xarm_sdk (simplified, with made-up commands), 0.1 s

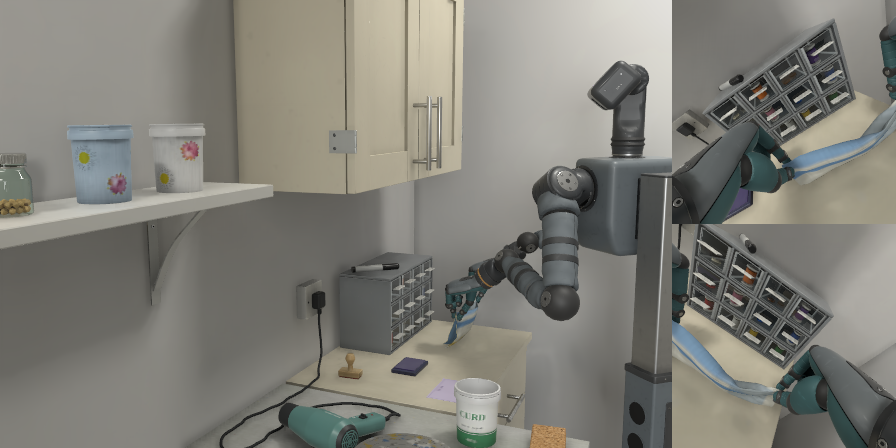R 461 171 100, 5 23 -97, 65 73 21, 0, tips 15 38 126, 16 53 126, 6 45 63, -10 42 56, -22 41 51. L 320 307 98, 22 6 -97, -70 -68 -20, 0, tips 15 -39 125, 17 -53 126, 6 -45 62, -10 -43 56, -22 -42 51. Camera -1285 1165 621, 94 -30 -15, -31 -95 -1
right.set_servo_cartesian([461.3, 171.0, 100.2, 168.0, -6.4, 139.5])
right.set_gripper_position(0)
right.move_thumb(15.0, 38.5, 125.6)
right.move_index(16.3, 53.0, 126.0)
right.move_middle(6.3, 45.1, 62.6)
right.move_ring(-10.1, 42.0, 56.3)
right.move_little(-21.8, 41.3, 50.7)
left.set_servo_cartesian([320.4, 306.7, 98.4, -168.2, -6.3, -47.0])
left.set_gripper_position(0)
left.move_thumb(15.1, -38.8, 124.8)
left.move_index(17.2, -53.3, 125.9)
left.move_middle(6.5, -45.1, 62.5)
left.move_ring(-10.4, -42.9, 55.9)
left.move_little(-21.9, -41.9, 51.0)

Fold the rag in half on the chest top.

right.set_servo_cartesian([444.7, 152.6, 75.6, 163.0, -6.1, 140.1])
right.move_thumb(15.9, 51.4, 121.6)
right.move_index(18.2, 41.5, 122.4)
right.move_middle(6.3, 45.2, 62.5)
right.move_ring(-10.7, 42.5, 55.9)
right.move_little(-21.6, 41.8, 50.6)
left.set_servo_cartesian([304.2, 289.5, 74.1, -163.2, -5.9, -47.6])
left.move_thumb(15.8, -51.0, 121.0)
left.move_index(18.6, -41.9, 121.7)
left.move_middle(6.5, -45.1, 62.8)
left.move_ring(-10.1, -42.5, 55.8)
left.move_little(-21.4, -41.6, 51.3)
